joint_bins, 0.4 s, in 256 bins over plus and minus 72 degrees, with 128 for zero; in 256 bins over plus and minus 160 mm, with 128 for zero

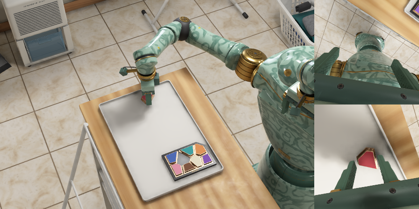R joints 124 82 -88 107 -133 135 10, 463 -452 26, 0 0 -100, -57 -82 0, 46. L joints 165 29 -81 96 -95 151 -158, 329 114 300, 0 0 -100, 0 -100 0, 110. Torso joints 152. Camera 1222 577 1530, -39 -50 -77, -76 65 -4

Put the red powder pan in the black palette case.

128 128 128 128 127 129 127 69 128 128 128 128 128 128 128 255 128
